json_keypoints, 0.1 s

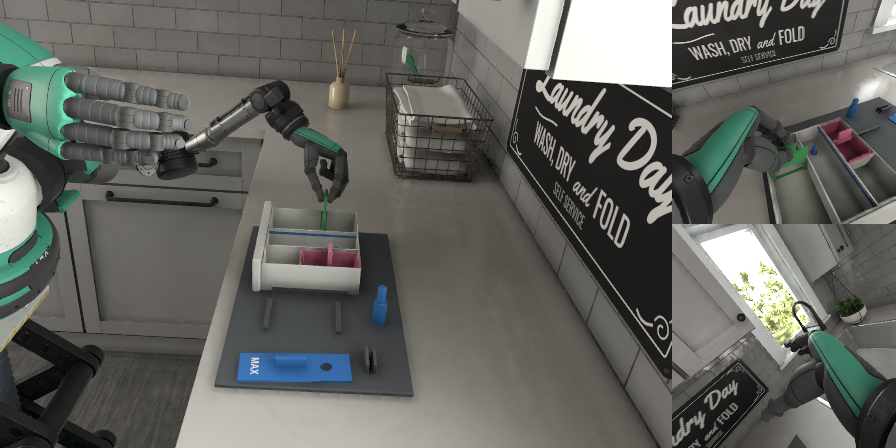R 448 -261 1345, 89 41 -17, 44 -87 21, 96, tips 15 -12 123, 21 106 124, 4 106 125, -13 107 122, -28 104 102. L 593 222 1033, 11 -50 -86, -99 -4 -10, 1, tips 15 -38 124, 23 -54 125, 6 -53 126, -10 -43 56, -22 -41 51. Base. Camera 619 -796 1521, 0 88 -47, 100 4 7
{"right": {"points": [340.7, -309.9, 1365.8, 422.5, -210.0, 1332.7, 473.7, -311.1, 1357.2], "thumb": [14.9, -12.0, 123.1], "index": [21.1, 105.6, 124.2], "middle": [3.9, 106.3, 125.3], "ring": [-12.6, 106.7, 121.6], "little": [-28.2, 104.4, 102.2]}, "left": {"points": [580.5, 282.2, 1135.9, 583.2, 221.6, 1031.9, 603.6, 222.4, 1034.0], "thumb": [14.6, -38.1, 124.0], "index": [22.9, -54.2, 125.5], "middle": [5.7, -53.1, 125.9], "ring": [-10.3, -43.1, 56.1], "little": [-21.9, -41.4, 51.2]}, "base": [0.0, 0.0, 0.000]}

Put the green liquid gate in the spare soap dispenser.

{"right": {"points": [340.6, -310.2, 1365.8, 422.4, -210.3, 1332.7, 473.6, -311.5, 1357.2]}, "left": {"points": [579.8, 287.3, 1130.6, 583.8, 223.1, 1028.7, 603.7, 223.9, 1031.0], "thumb": [14.1, -58.2, 116.0], "index": [21.4, -44.6, 121.1], "middle": [5.2, -42.4, 120.6], "ring": [-10.6, -42.6, 55.8], "little": [-21.4, -41.4, 51.1]}, "base": [0.1, -0.1, 0.000]}
